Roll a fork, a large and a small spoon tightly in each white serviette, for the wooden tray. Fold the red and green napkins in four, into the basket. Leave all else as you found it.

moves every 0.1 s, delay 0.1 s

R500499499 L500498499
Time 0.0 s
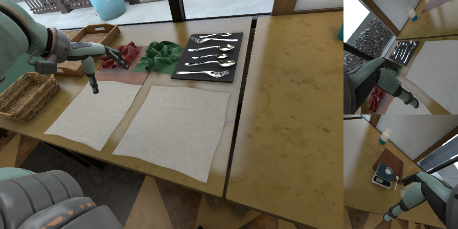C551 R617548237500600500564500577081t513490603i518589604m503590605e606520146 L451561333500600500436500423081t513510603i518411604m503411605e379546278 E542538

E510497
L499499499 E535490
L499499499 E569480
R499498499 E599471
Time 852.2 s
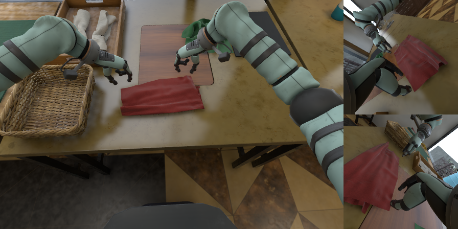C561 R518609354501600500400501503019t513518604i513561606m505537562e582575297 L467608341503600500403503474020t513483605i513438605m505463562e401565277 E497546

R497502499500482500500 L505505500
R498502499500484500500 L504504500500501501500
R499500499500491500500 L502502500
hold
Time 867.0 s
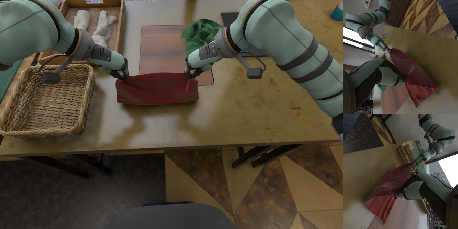C561 R523589332498596526400500494000t513542604i513552605m505537554e604574289 L471589329498597525400500494000t512462605i514451606m505462553e393556273 E497546

L500498499
hold
R500499500 L500499500
R501504505497500500500 L501504505498500500500
R502509510494500500500 L501509510495500499500
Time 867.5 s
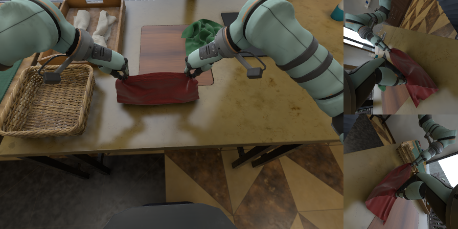C561 R523589332498597526400500494000t513542604i513552605m505537554e603574289 L472589329498597525400500494000t512462605i514451606m505462553e394557274 E497546

R501509512495500499500 L500510512495500499500
R500507511497500499500 L500508511497500500500
R499506510497500500500 L500506510498500500500
R500506509497500500500 L500506509497500500500
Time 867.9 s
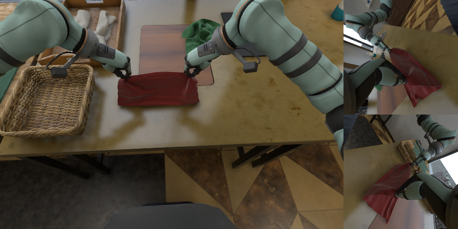C561 R523594337499598518400500494000t513542604i513552605m505537554e600574291 L472594334499598518400500494000t512462605i514451606m505462553e397559277 E497546

R500507510497500500500 L500506509497500500500
R499507511498500500500e488505504 L500507510498500500500
R500507510498500500500e488505504 L499508511498500500500
R500509509497500500500 L499509510497500500500
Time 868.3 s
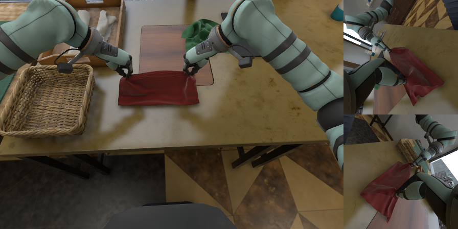C561 R523598342499599514400500493000t513542604i513552605m505537554e596576292 L471598339500599514400500494000t512462605i514451606m505462553e401561280 E497546

R499509509497500500500 L499509509497500500500
R499509509498500500500 L500509509497499500500
R500510509498501499500 L500509509498500500500
R500510509497501499500 L500510509498500500500
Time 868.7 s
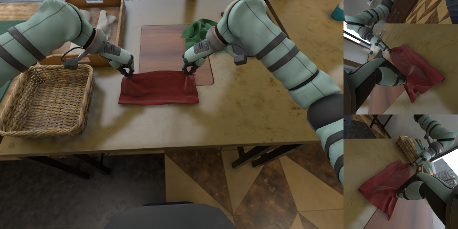C561 R523602346499600509400500493000t513542604i513552605m505537554e592576294 L471602343500600509400500493000t512462605i514451606m505462553e405563282 E497546

R500510510497500500500 L500510510497500500500
R500510511498500500500 L499511511497500500500
R500511511497500500500 L499511510497500500500
R499511510497500500500 L500510510497500500500
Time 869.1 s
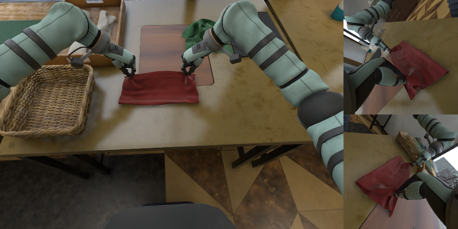C561 R522608351500600504400500494000t513542604i513552605m505537554e586576296 L471608348500600504400501494000t512462605i514451606m505462553e411565285 E497546

R499508508 L500508509
R500506506499500500500 L500507508499499501500
R500505505 L499506508
R500505505 L499504507500500500500
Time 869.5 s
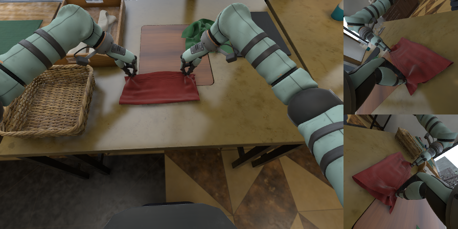C561 R522612355499600500400499493000t513542604i513552605m505537554e582576297 L471612352500600501400500493000t512462605i514451606m505462553e417566288 E497546

R500502503500500499500 L500502504
L500499501500500500500
L500498499
hold
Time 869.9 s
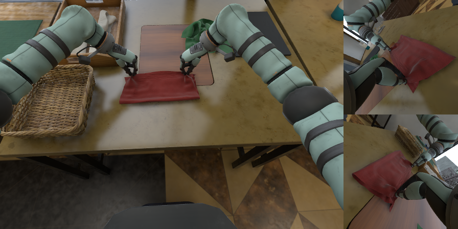C561 R522614357500600500400500493000t513542604i513552605m505537554e580575297 L470614354500600500400500494000t512462605i514451606m505462553e418567288 E497546

hold
hold
R501499498t501508496i502489496 L499498498t502489495i502513495m500501501
R502500498t500495500i501496499m500499502 L499499497t501501499i501503498m500501504
R503499498500501501500t500486501i500505500m500499506 L499499496t500515500i499493500m500501507
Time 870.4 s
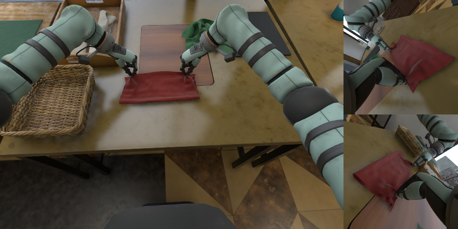C561 R522614356500600500400500493000t513540604i513551605m505537554e581576297 L470614354500600500400500494000t513463605i514451605m505463554e418567288 E497546

R503499497t500479501i500509501m500499505 L498499496t500519500i499488500m500501507
Rt499479500i499510501 L498498498t500519500i499488501
R502498499t499487500i499505500m500500502 L498498499t500510500i499493500m500501503
R502498499i500502500m500500502 Li500498500m500500502
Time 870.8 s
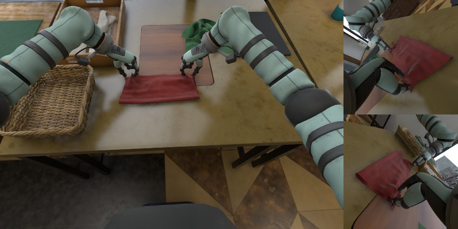C561 R523614356499600500400500494016t513519605i513560606m505536559e582576297 L469614354500600500400500494017t513481605i513439606m505464561e417567288 E497546

R502498499 L499499498
Rm500500502 L499498498
Rm500501502
hold
hold
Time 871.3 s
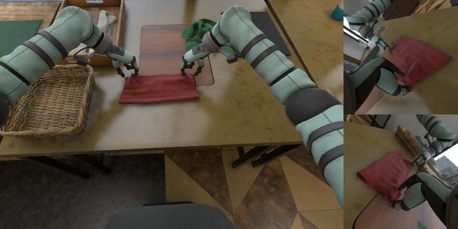C561 R524614356499600500400499494019t512517605i513561606m505537562e582576297 L469614353500600500400500494018t513482605i513439605m505464562e417567288 E497546

R501493498 L499493499
R501488498500499500500 L499488499
R501485498 L499486498
R501485497500500499500 L499485498
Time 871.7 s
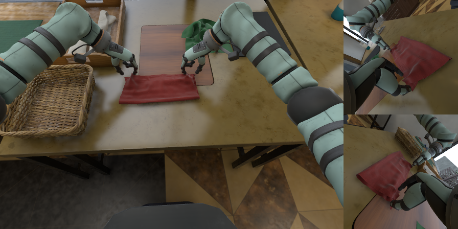C561 R524610356500600500400500493019t512517605i513561606m505537562e583575297 L468610353500600500400500494018t513482605i513439605m505464562e416565288 E497546

R501483489 L500483498
R501480481 L501480498499500500500
R501479477 L502478497
R500480478 L502480497
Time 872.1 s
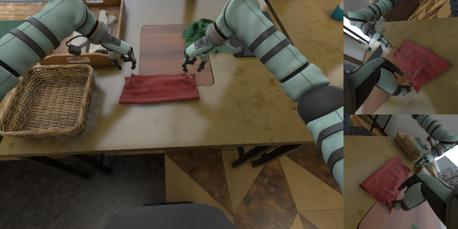C561 R524603349500600501400500494019t512517605i513561606m505537562e589573296 L469603353500600500400500494018t513482605i513439605m505464562e415561288 E497546

R500487486 L500488497
hold
R500499499 L500498500
R500499499
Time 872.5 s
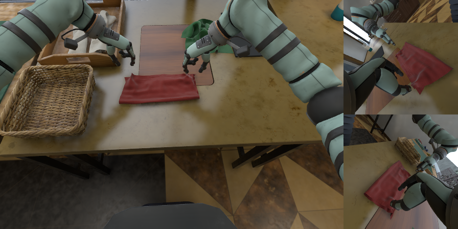C561 R524600346500600500400500494019t512517605i513561606m505537562e591573295 L469600353500600499400500494018t513482605i513439605m505464562e414560288 E497546

hold
hold
L500498498
Ri500501500m500500501
Rt500494501i500508501m499500509
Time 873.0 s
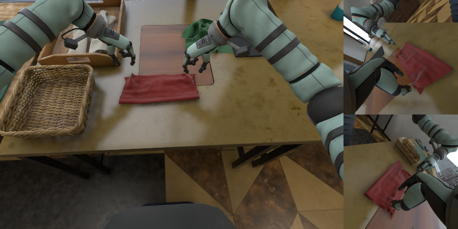C561 R524600346500600500400500494019t512517605i513561606m505537562e591573295 L469600353500600499400500494018t513482605i513439605m505464562e414560288 E497546

Rt500484501i502518501m498512529
Rt500476499i502523499m498531539
Rt501478497i503517498m499549532
Ri504512497m500537515
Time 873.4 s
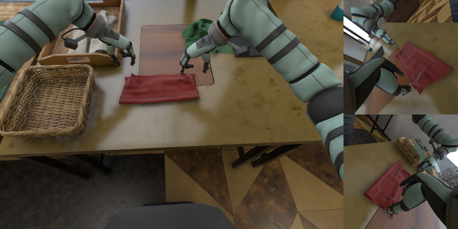C561 R524600346500600500400500494065t512496605i515583606m503563603e591573295 L469600353500600499400500494018t513482605i513439605m505464562e414560288 E497546

Rm500523502
Rt500497500m500511500
Ri500501500m500507500
hold
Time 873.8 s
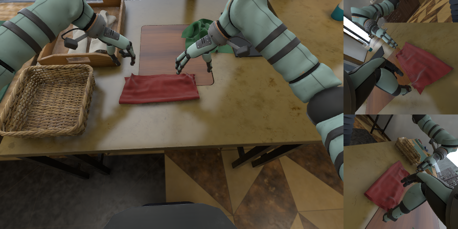C561 R524600346500600500400500494081t513489603i518590604m503588606e591573295 L469600353500600499400500494018t513482605i513439605m505464562e414560288 E497546

hold
Lt500505501i500494501m500500507
Lt500515501i501486501m499494523
Lt500523500i503478500m498472539
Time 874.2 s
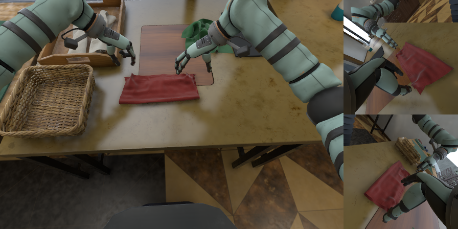C561 R524600346500600500400500494081t513489603i518589604m503589605e591573295 L469600353500600499400500494026t513487606i513433606m505464571e414560288 E497546

Lt500523498i502478498m498452535
Li502486497m499453519
Li503494498m500474504
Lt500503499m500487499
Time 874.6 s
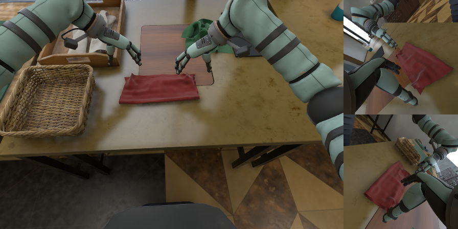C561 R524600346500600500400500494081t513489603i518589604m503589605e591573295 L469600353500600499400500494081t512509604i516414605m503415606e414560288 E497546

hold
hold
Lm500499500
R499499497t500507501i500494501m500498500 L502499498t500493501i500501500m500503500
R492500491t500513501i500489501m500492500 L509500499501501500500t500488501i500506500m500509500
